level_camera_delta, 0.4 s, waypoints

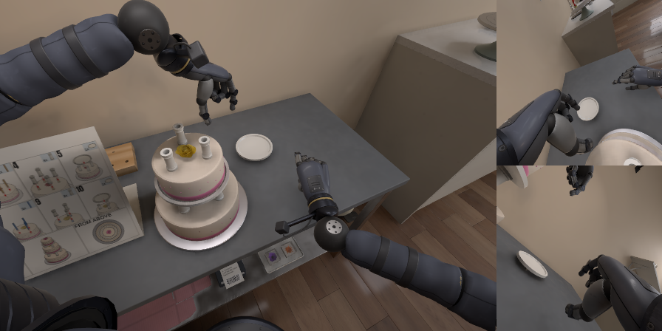R 147 498 423, 2 60 80, -18 -78 59, 41, tips 15 8 124, 15 85 126, 6 44 74, -10 40 66, -22 39 60. L -65 318 443, 7 100 -7, -68 -1 -73, 41, tips 15 -9 124, 15 -85 125, 6 -44 74, -10 -40 66, -22 -39 59. Base. Head 15 49. Camera 584, 0 75 66, 100 0 0

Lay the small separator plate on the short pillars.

R500504566453523523500t500500500i500499500m500500500r500500499l500500500 L536612616490476485499t500500500i500500500m500500500r500500500l500500500 B500500500
